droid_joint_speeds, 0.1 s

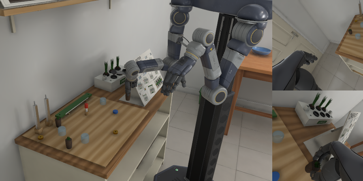R joints 44 5 -45 90 -28 -114 117, 329 -326 127, 0 0 -100, -56 -83 0, 25, tips 15 25 124, 25 64 126, 6 65 126, -10 41 59, -22 41 54. L joints -13 26 1 126 -8 -116 6, 429 146 384, 0 0 -100, -100 0 0, 96, tips 15 12 123, 21 -106 124, 4 -106 125, -13 -107 122, -28 -104 102. Torso joints 834. Base. Camera 1130 804 835, -54 -71 -45, -81 58 5

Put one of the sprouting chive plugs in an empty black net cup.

[0.15, 0.55, 0.28, -0.36, 0.24, 0.05, -0.32, 0.89, 0.009, 0.008, 0.007, 0.000, 0.000, 0.000, 0.000, 0.000, 0.000, 0.000, 0.000, 0.000, 0.000, 0.000, 0.000, 0.00, 0.00, 0.00, 0.00, 0.00, 0.00, 0.00, 0.00, 0.000, 0.000, 0.000, 0.000, 0.000, 0.000, 0.000, 0.000, 0.000, 0.000, 0.000, 0.000, 0.000, 0.000, 0.000, 0.001, 0.000, 0.000, 0.00]
